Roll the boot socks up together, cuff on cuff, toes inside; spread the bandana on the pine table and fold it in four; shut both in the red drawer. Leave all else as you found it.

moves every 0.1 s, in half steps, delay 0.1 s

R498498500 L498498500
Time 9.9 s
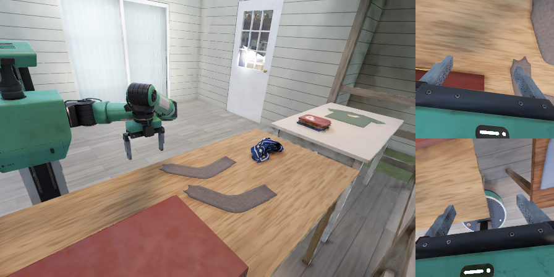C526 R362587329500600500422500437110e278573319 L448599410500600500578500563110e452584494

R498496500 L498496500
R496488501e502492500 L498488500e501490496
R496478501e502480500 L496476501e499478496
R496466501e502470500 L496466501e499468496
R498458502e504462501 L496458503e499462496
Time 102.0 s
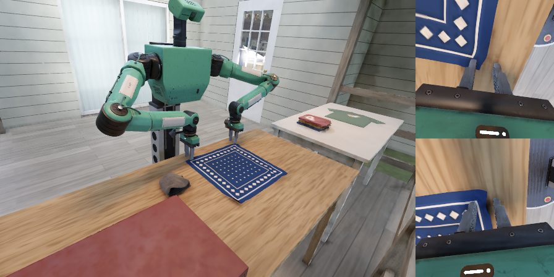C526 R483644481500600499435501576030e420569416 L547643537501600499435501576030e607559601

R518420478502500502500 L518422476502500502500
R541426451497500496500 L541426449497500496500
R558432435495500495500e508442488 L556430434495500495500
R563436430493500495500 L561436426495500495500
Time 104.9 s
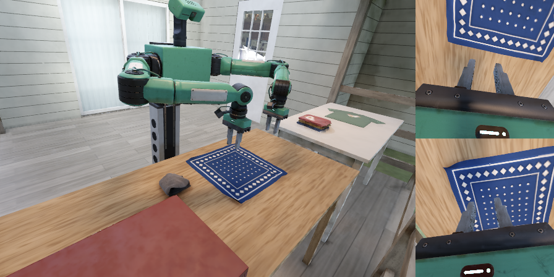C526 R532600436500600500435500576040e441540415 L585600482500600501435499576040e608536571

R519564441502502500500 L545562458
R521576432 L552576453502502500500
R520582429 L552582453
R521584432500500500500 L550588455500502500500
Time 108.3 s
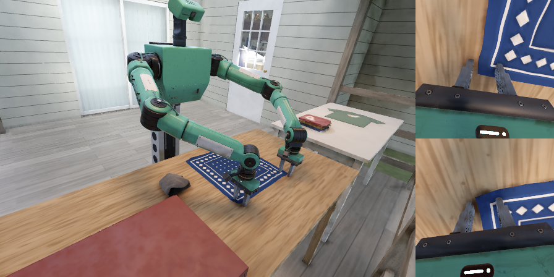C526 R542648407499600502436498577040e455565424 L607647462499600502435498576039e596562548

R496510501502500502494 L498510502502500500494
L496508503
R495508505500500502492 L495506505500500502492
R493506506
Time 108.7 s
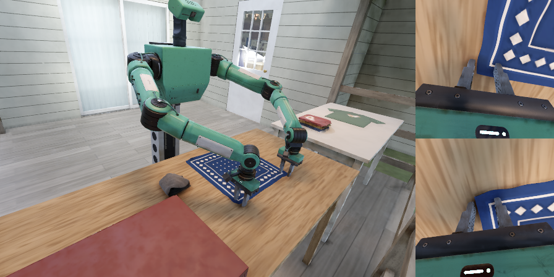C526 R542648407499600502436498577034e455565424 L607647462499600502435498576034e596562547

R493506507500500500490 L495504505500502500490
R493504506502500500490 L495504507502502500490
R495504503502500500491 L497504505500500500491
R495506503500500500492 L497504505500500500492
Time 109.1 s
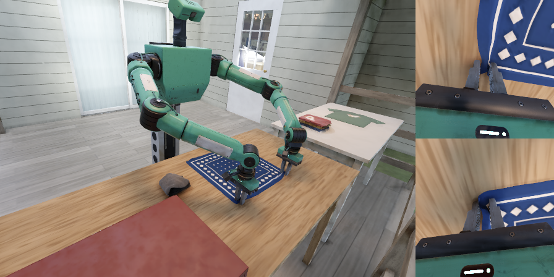C526 R541648408499600502436498577017e454565423 L606647462498600503436497577017e596562548

R495506505500500500494 L497504505500500498495
R495506505500500500494
R495506503500500500495 L497504505500500500500
hold
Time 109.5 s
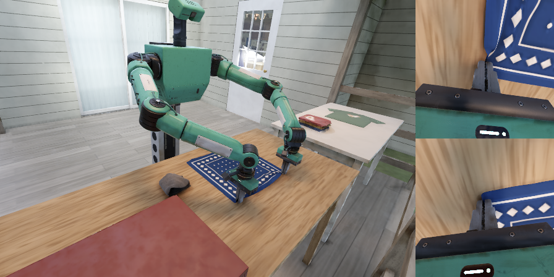C526 R541648408499600502436497577003e454565423 L606647463499600502436497577002e596562549

hold
hold
hold
R495490505500502500500 L497488507
R491470508 L494468509498502498500
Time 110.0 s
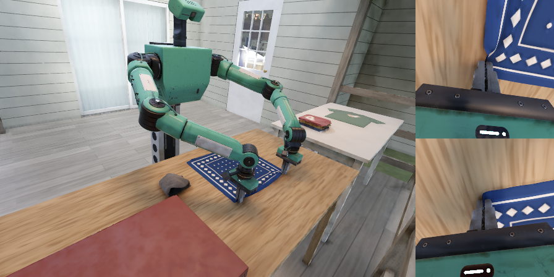C526 R541647409499600502436498577002e453565423 L606647463498600502436497577002e597561549

R485438515497504496500 L485440517495504497500
R475414529495504495500 L475418529495504495500
R464404544493502495500 L466406544495502495500
R456408554493502497500 L456410554493500495500
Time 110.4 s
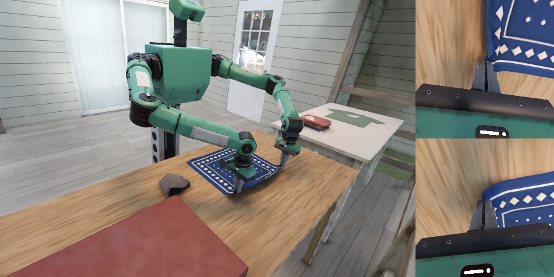C526 R536632414502600498438502578002e444557417 L601632468502600499438502578002e603553559

R450420563495502495500 L450420563493500497500
R445430570495500495500 L443432571493500497500
R438444578493500495500 L436444578493500495500
R434456585491500496500 L433456583493500493500
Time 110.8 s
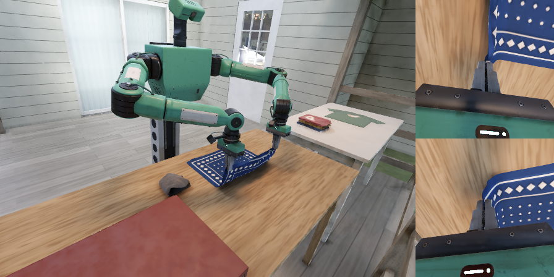C526 R527619426505600494438508578002e434551414 L592619480505600493438508578002e607547571

R432472587493500493500 L431472583493500493500
R432488585493500493500 L431488583493500495500e506490558
R433512583493500495500 L433512581495500495500
R435530583493500495500 L435530581495500495500
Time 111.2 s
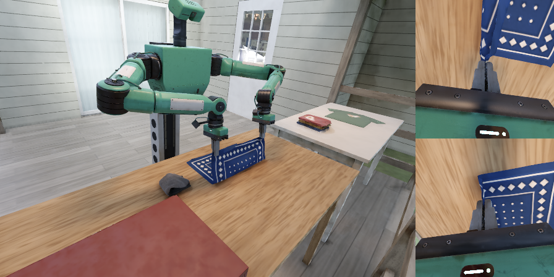C526 R513614443510599488439516578002e424548412 L578614498510599487438516577002e610544586

R437544580495500495500e486526503 L435544581495500495500
R441544573495500495500 L439544574493500495500
R454534556495500497500 L454534556
R469522537 L469522537498500498500
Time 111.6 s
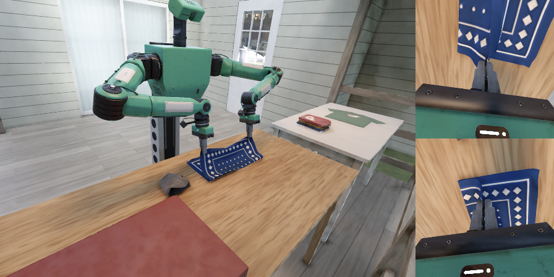C526 R501623459513598483440521577002e420553412 L566623513514598483439522576002e609548596

R484512520 L485510517
hold
hold
hold
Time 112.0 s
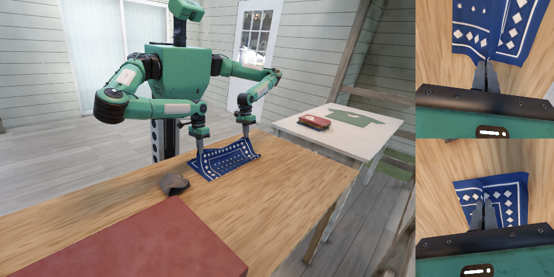C526 R498625462513598483440522577002e420556413 L563625516514597483439522576002e609550598

hold
R490514512495500497500 L488516513495500497500
R479532525491500494500 L479534525493500493500
R465554540485498489500 L467554539487500488500
R461566547483498487500 L461564547485500487500e491548514
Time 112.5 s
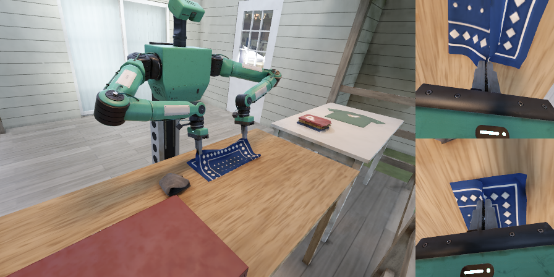C526 R496629464515597480440525576002e421559414 L561629518516597480439526575002e609553599

R462566542487500488500 L462564544486500491500
R472554532493500493500 L472552532491500494500
R482540520 L482536520
R490526512498500498528 L490524512500500498528
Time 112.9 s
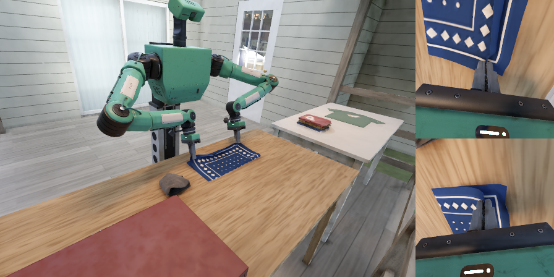C526 R490641473522593472442536573002e421571417 L555641526523593472442537572002e606563602

R495512505 L495510505500500500500
R496504503500500500500 L496502503
hold
hold
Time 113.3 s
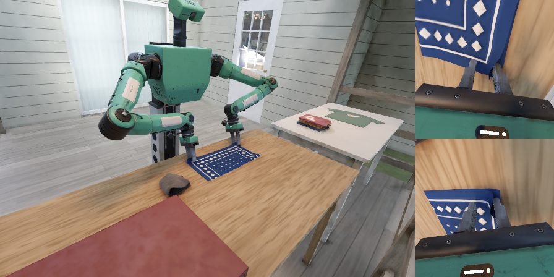C526 R488645474523593471442537573030e421574418 L554645528524593471442537572030e606565603

R496496503507500505500 L496498503505500505500
R493496507514500509500 L493498507512500510500
R488496513522500516500e498478492 L490496512522500516500
R486496519527500521500 L483494518529500523500
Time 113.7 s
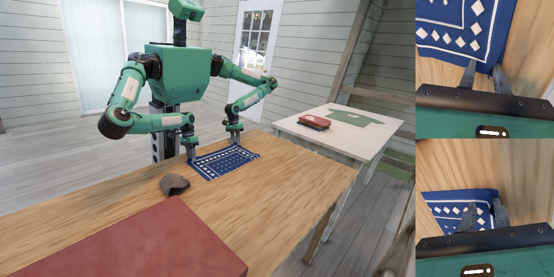C526 R488645475518596477441529575030e420572417 L553645529519595477440530574030e606563602

R477494529529500525500 L477494527531500524500
R469494537531500524500 L469494539529500525500e504482491
R466482542529500521500 L466484542527500521500e505482493
R469468537522500518500 L469470537522500518500e504482497
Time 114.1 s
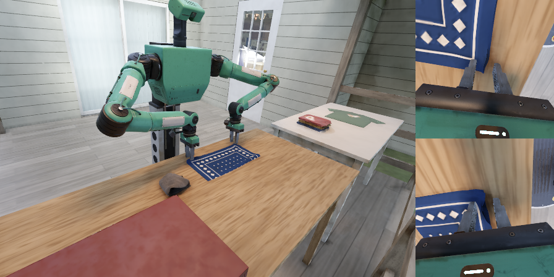C526 R483644481502600498438503578030e419569416 L548644535502600498437503578030e607559600

R479456527513500512500 L479458525512500510500e504478501
R490452512505498505500 L490454512505498505500
R500460500500488500500 L499460494502492500500
R506472491500476498500 L505470476500482498500
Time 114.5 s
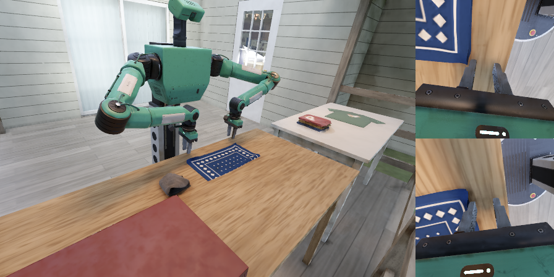C526 R479636486495600506438493578030e420566415 L545636539496600505437493577030e608556601

R514470479499456496500 L515468452500468498500
R522460469499436494500 L523456434499454496500
R527454464497426495500 L525448423499446494500
R527452464497422495500e506440489 L526446419497442495500
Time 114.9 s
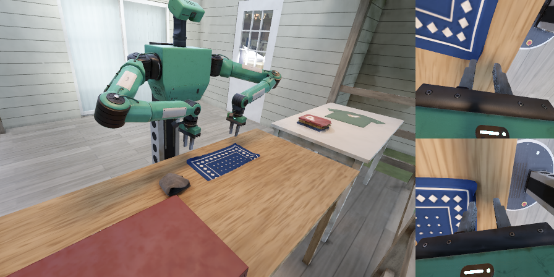C526 R483628481497600503414496550030e421556413 L548627528496600504419495558030e609553594

R524454467499420494500e503444493 L526444419497442495500
R521460471499418496500e498448492 L526444417497442495500
R516470478500420498500 L522448416499442496500
R515476483500420498500 L517450411499440496500e494480428
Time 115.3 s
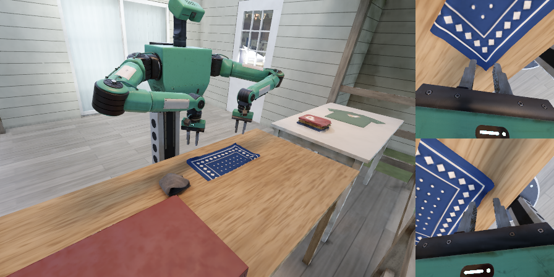C526 R488619474499600500400499495030e422546412 L554616511499600501402498520030e609549583

R512482487502422500500 L508458409499440496500e490480420
R508484488502428500500 L501464406499442496500
R505486493500444500500 L497466403498442498500
R503490495500462498500 L497466403498440498500
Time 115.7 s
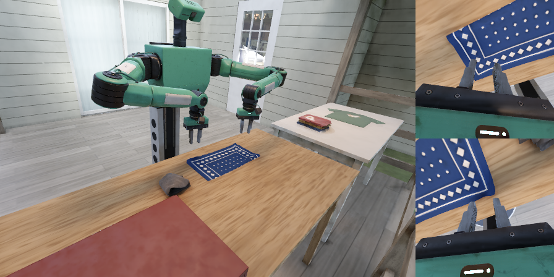C526 R491616471499600501414500449030e422542412 L556609494500600501402500482030e607546570

R502494500500482500500 L498468411500444498500
R500498500500494500500 L497470415500448500500
L497476433500460500500
L498484458498474498500
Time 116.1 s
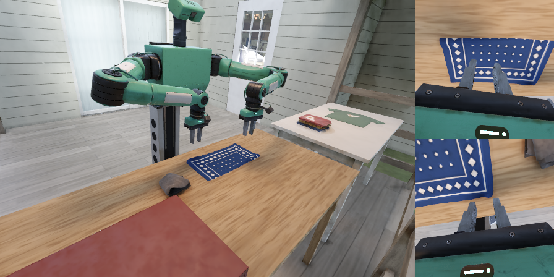C526 R491615470499600500424500435030e422541411 L555602473499600501419500441030e601544552

L498492482498486498500
L499496496
hold
hold
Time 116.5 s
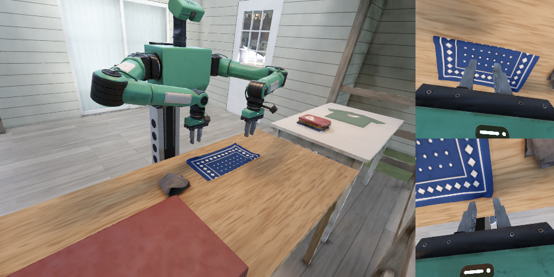C526 R491615470500600500424500435030e422541411 L555600469500600501425500434030e600544550

R498498502
hold
L499498504
hold
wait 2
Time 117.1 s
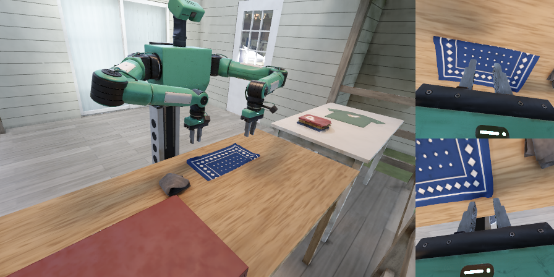C526 R491615470499600500424500435030e422541411 L555600469500600500424500435030e600544550

R495512503502500498510 L487506495500500500506
R490528502502502498517 L469516488502500498516
R482554502503504495500 L444532475502502498500
R480572502503504495500 L425542462502502498500
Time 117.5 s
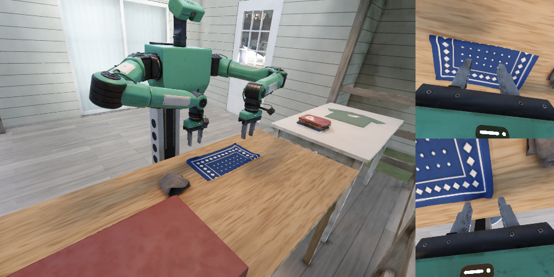C526 R490619470501600501423501436047e420543411 L551603467501600501424501435046e599545547

R480584504503502495500e480544502 L414550456502502498500
R486582503503502495500 L409554455502502498500
R490564502 L409560455
R495542503 L410562457500502498500
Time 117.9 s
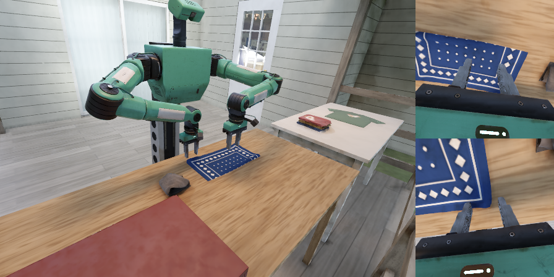C526 R487636470504600504422505437047e416552412 L533614458502600503423503436046e589550532

R498520502 L414566458
L419568461500502498500
L430574465502502498500
L439574472
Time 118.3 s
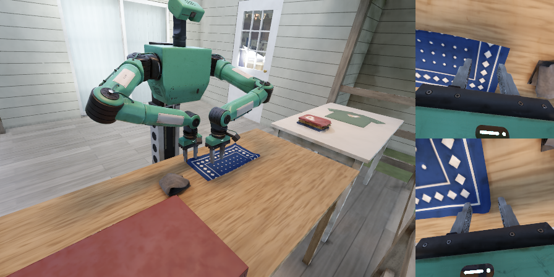C526 R486640470504600504422506437047e416556413 L515628449504600504423505437046e574559519

R501498504 L460562482500500498500
L478542490
L491520498
hold
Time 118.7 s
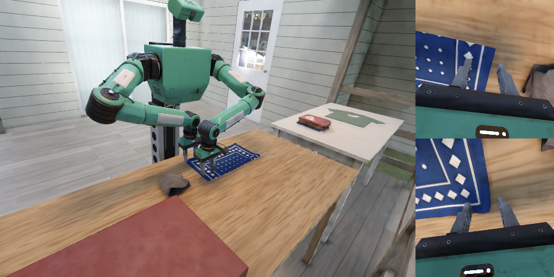C526 R486640471504600504422506437047e416556413 L508640444505600505423507437046e562566513

hold
L500498502
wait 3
R503498504
hold
hold
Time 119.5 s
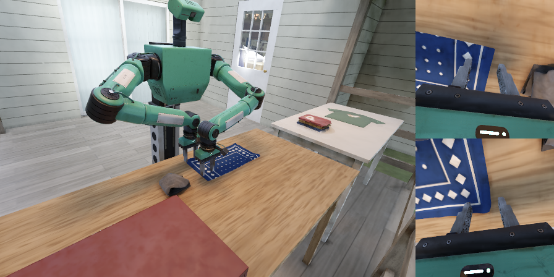C526 R486640471504600504422506437047e416556413 L508641444505600504423506437046e562566513

hold
R498502502
R498506502
R498508500
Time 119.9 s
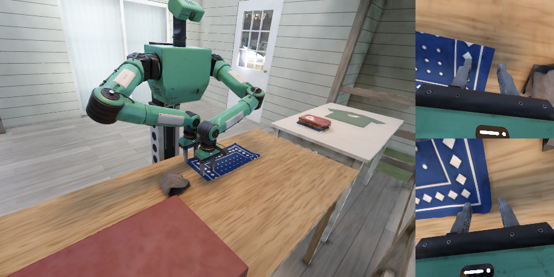C526 R486641471504600504422506437047e416556413 L508640444505600504423506437046e562566513

R498508502
hold
hold
hold
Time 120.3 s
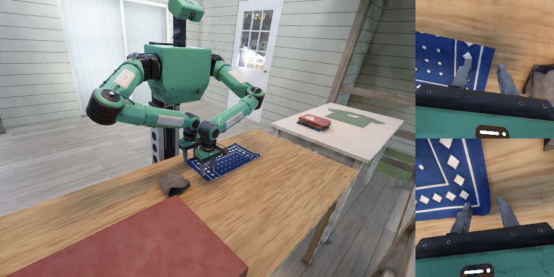C526 R486642471504600504422506437047e416557413 L508640444505600504423506437046e562566513

R500512502 L500516500
R500536502 L500544498
R500542502 L499552496
R500526502 L500532498
